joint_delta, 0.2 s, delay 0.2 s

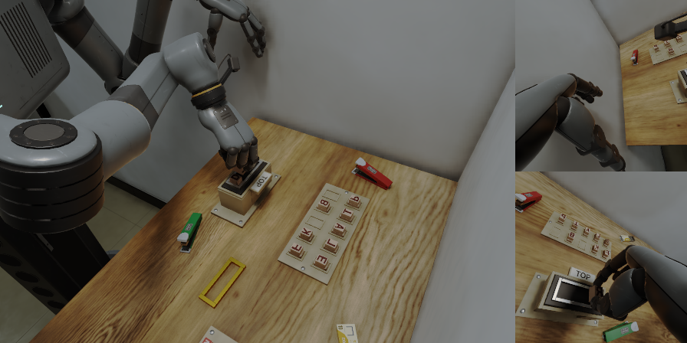R joints 76 31 -87 112 56 -104 140, 483 14 115, -8 3 -100, 73 -68 -8, 5, tips 16 32 123, 25 61 124, 6 45 63, -13 42 56. L joints 7 13 2 144 12 -113 11, 444 274 231, 0 0 -100, -100 0 0, 96, tips 17 13 122, 29 -106 123, 6 -107 125, -18 -107 121. Torso joints 697. Base. Camera 611 -489 605, -13 70 -71, 99 11 -6

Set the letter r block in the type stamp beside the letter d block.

R494494491479510523501495t502511497i499490497m500500501r500499501 L499500500500500501500500
